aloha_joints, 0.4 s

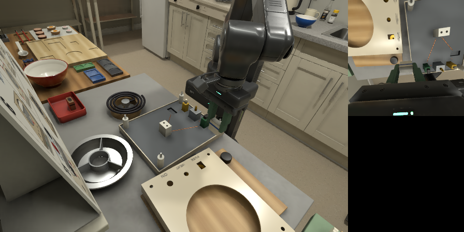R joints -43 31 82 0 66 46, 463 288 978, 0 1 -100, -7 -100 -1, 35. Torso joints 415. Base. Camera 841 507 1345, -53 -55 -65, -76 65 8
[-0.748, 0.538, 1.438, 0.007, 1.158, 0.811, 0.32, 0.415, 0.000, 0.000, 0.000]

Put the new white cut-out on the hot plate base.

[-0.593, 0.426, 1.606, 0.003, 1.105, 0.634, 0.23, 0.415, 0.000, 0.000, 0.000]
